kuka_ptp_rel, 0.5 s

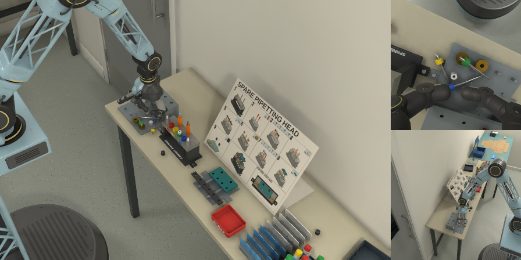R joints 17 35 14 122 -13 26 -104, 598 -44 71, -1 3 -100, -36 93 4, 13, tips 0 -20 158, 30 125 157, 0 17 160, -30 125 157. Torso joints 518. Base. Camera -86 -1351 1509, 39 57 -72, 82 -57 0

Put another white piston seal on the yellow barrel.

PTP_REL {A1 -1.57, A2 2.75, A3 -1.94, A4 -0.22, A5 0.17, A6 -2.78, A7 -0.26}
GRIP(13.8)
